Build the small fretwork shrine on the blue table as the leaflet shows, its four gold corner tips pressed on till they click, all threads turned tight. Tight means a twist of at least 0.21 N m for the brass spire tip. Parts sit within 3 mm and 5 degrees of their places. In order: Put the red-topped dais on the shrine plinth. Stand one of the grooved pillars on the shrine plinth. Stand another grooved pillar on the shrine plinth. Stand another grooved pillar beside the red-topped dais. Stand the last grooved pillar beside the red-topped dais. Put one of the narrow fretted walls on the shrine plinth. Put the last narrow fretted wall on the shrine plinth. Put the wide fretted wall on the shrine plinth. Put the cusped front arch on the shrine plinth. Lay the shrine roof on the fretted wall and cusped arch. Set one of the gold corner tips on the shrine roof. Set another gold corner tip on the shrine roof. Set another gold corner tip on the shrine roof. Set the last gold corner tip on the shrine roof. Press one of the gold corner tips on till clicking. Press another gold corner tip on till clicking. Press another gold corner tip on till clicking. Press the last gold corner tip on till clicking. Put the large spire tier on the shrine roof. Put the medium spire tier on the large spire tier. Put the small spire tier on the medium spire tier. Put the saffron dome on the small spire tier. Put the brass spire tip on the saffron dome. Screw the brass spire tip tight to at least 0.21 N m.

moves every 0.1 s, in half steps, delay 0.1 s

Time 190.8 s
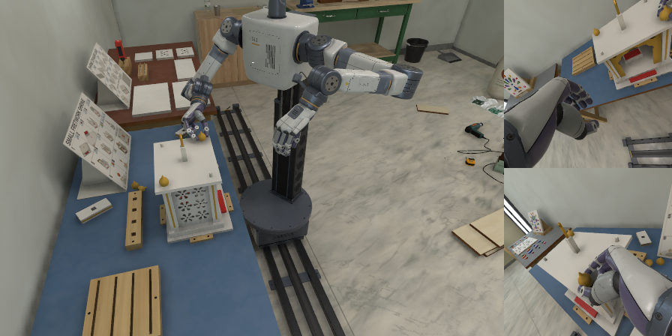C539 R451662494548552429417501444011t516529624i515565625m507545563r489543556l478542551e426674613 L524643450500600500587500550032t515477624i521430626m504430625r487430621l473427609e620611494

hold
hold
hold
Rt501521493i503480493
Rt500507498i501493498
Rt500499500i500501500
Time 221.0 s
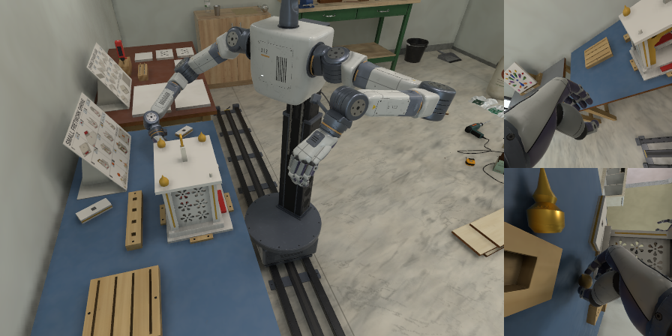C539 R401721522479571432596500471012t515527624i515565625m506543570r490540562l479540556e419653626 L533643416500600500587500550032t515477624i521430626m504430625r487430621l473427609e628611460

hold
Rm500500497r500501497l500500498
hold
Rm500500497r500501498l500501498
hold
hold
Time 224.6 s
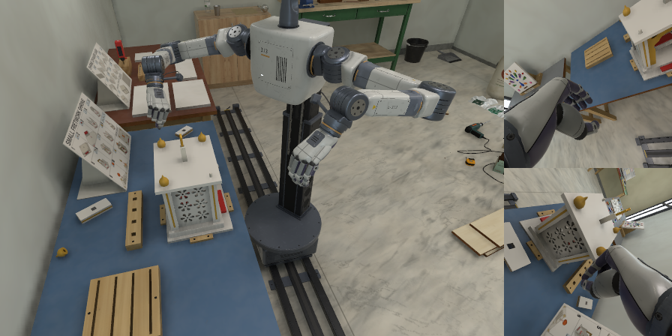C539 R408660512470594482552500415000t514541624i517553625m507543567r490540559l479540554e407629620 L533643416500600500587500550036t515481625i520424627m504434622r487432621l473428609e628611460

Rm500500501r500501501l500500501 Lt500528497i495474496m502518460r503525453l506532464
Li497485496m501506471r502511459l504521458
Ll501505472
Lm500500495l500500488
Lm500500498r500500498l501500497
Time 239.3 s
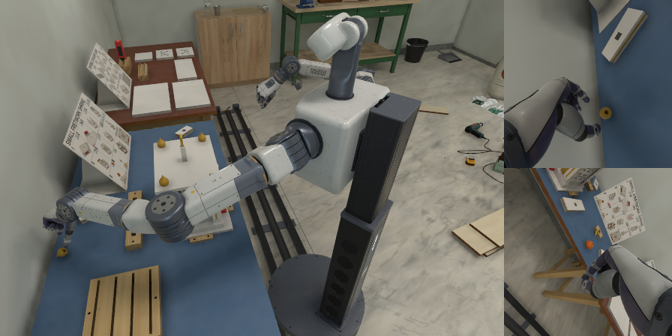C539 R511680586482594530414500448000t514541624i517553626m507544568r490541560l479541555e619649587 L344705415467590472564500423030t515485625i515422626m506456574r490460566l478461560e449645380

L503516498492530513500
L502510499494522509500
L502504499498512504500
hold
hold
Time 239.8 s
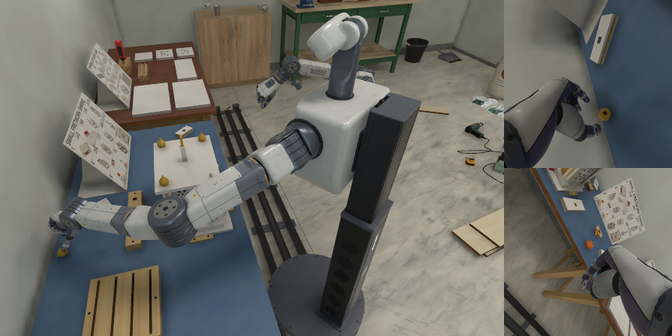C539 R511680586482594530414500448000t514541624i517553626m507544568r490541560l479541555e619649587 L344708415453585476545499411030t515485625i515422626m506456574r490460566l478461560e451647378

hold
L497514500500496500500t500496499i500503499
L492530499500492500500t500491499i500508499m500500498r500500498l501500499
L485548496500490500500t500496500i500503500m500500499r499500500l501500500
L481554494500492500500t500493499i500506500m500500498r500500498l500500499
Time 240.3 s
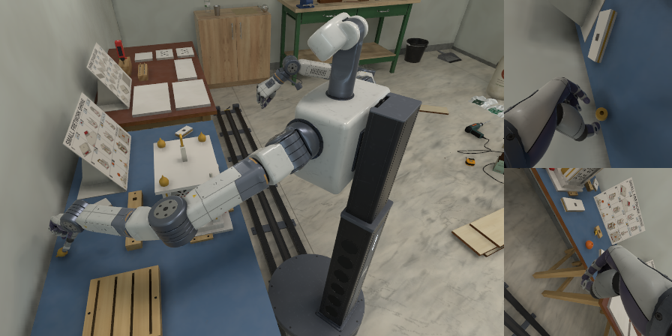C539 R511680586482594530414500448000t514541624i517553626m507544568r490541560l479541555e619649587 L343712415454585474548500412023t515479624i515426625m506456573r490460565l479461559e450648380

L482546491500494500500t500493500i500507500m500500501r500500501l500500501
L486530490t500499500i500502500
L493514493t500494499i500506499m500500499r500500499l500500499
L499506498t500497500i500503500m500500501r500500501l501500500
Lt500497500
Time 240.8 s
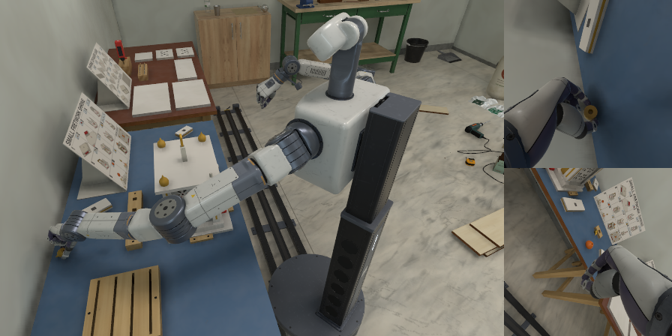C539 R511680586482594530414500448000t514541624i517553626m507544568r490541560l479541555e619649587 L340720413455585473551500414014t515474624i515432625m506457573r490460565l479461559e448654387

Lt500501500i500501500r500500501l500500501
Lt501494499i501506499m500500499r500499498l500500499
Lt501489497i501511497m500500497r500500497l500500497
Lt501487497i501511497r500500497
Lt501486497i501513497m500500497r500500497l501500497
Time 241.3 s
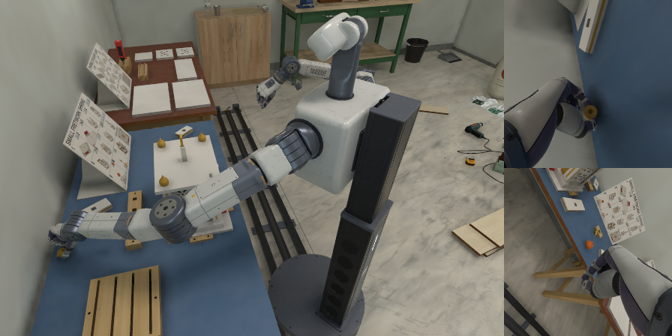C539 R511680586482594530414500448000t514541624i517553626m507544568r490541560l479541555e619649587 L340720413455585473551500414012t515472624i515434625m506457572r490460564l479461558e448654387

Lt501487497m500500497r500500497
Lm500500497r500500497l501499498
Lm500500497r500500497l500500498
Lm500500497l500500498
Lm500500497r500499497l500500498
hold
Li502513496m500499497l500499498
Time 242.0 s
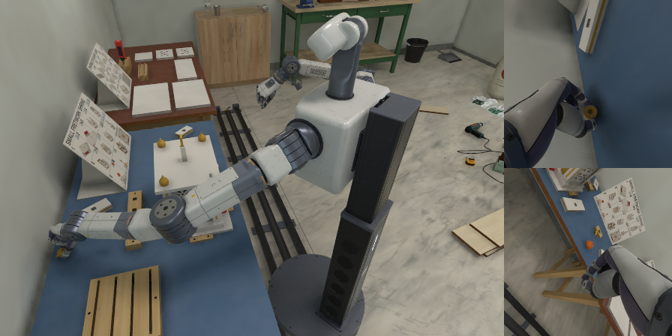C539 R511680586482594530414500448000t514541624i517553626m507544568r490541560l479541555e619649587 L340720413455585473551500414011t515472624i515434625m507457566r490460558l479460553e448654387

L500492500
L500476500r499499499e499480488
L499450498e501468480
L499426498m500499499l500499499e503460473
L500430500t500487496r500499499
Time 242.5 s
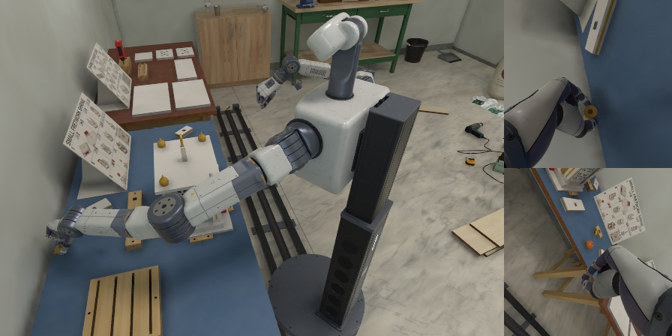C539 R511680586482594530414500448000t514541624i517553626m507544568r490541560l479541555e619649587 L340714413455585473551500414012t515472624i515434625m507456563r490458557l478459552e448651385

L501460502
hold
hold
L499502498
hold
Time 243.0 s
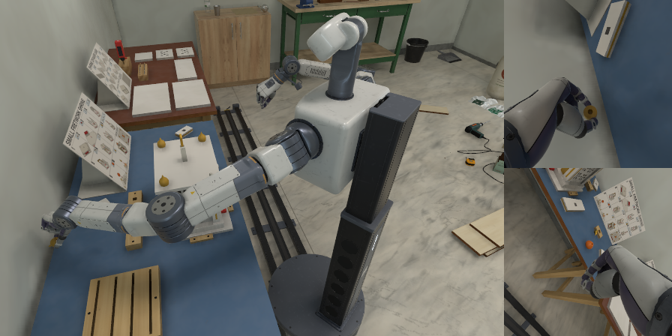C539 R511680586482594530414500448000t514541624i517553626m507544568r490541560l479541555e619649587 L340706413455585473551500414012t515472624i515434625m507455562r490458556l478458551e449647382

L500500500e503508500
Le504518502
Le507526503
Le506530505
Le506528505
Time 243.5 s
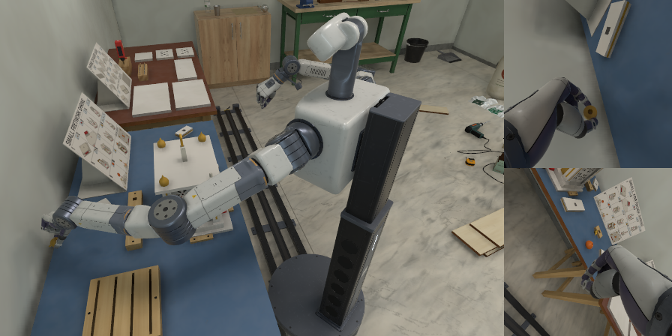C539 R511680586482594530414500448000t514541624i517553626m507544568r490541560l479541555e619649587 L340706413455585473551500414012t515472624i515434625m507455562r490458556l478458551e449650382

Le505524507
Le506528508
Le508532511
Le506532513
Le506530515
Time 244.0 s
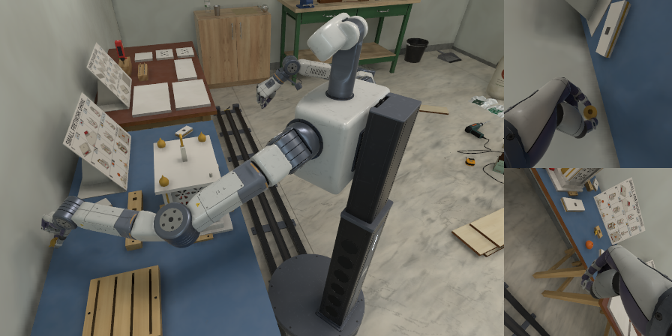C539 R511680586482594530414500448000t514541624i517553626m507544568r490541560l479541555e619649587 L340706413455585473551500414012t515472624i515434625m507455562r490458556l478458551e451657384

Le505532518
Le505532521
Le504532524
hold
hold
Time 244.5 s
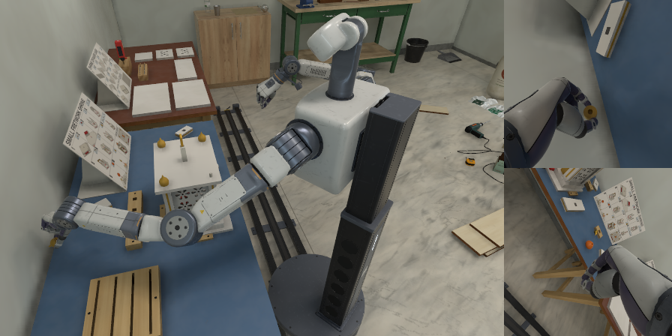C539 R511680586482594530414500448000t514541624i517553626m507544568r490541560l479541555e619649587 L340706413455585473551500414013t515472624i515434625m507455562r490458556l478458551e452665389

hold
L512484499500500503500
L528470498498502504500
L557478494497504507500
L579498494497504509500e565514415
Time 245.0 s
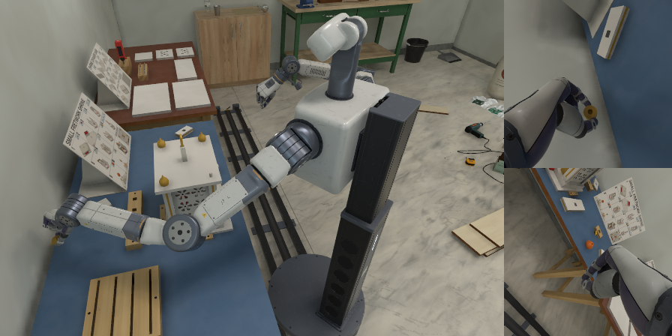C539 R511680587482594530414500448000t514541624i517553626m507544568r490541560l479541555e619649587 L343703413453584472551500414013t515472624i515434625m507455562r490458556l478458551e454666385

L597514496496506512500e583538423
L604516496496506512500e595552436
L612520493496506512500e604552442
L615518490495506513500e608546449
L617518489495506513500
